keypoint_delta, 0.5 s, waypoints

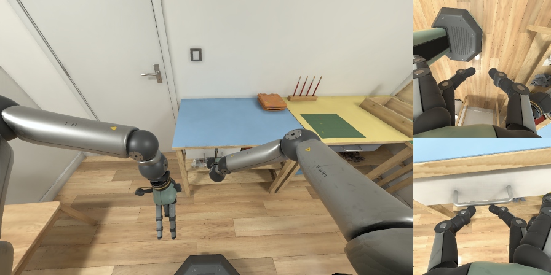R 44 699 538, -3 58 81, 100 1 3, 24, tips 0 -21 145, 23 102 129, 0 20 147, -23 99 132. L -128 554 203, 9 99 -11, -2 11 99, 24, tips 0 22 145, 23 -100 131, 0 -20 147, -23 -102 129. Base. Camera 1409, 0 69 73, 100 0 0

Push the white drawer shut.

R500500509497500500506500500t500500500i500500500m500500500r500504496 L500500500500500496500501505t500500500i500497497m500500500r500500500
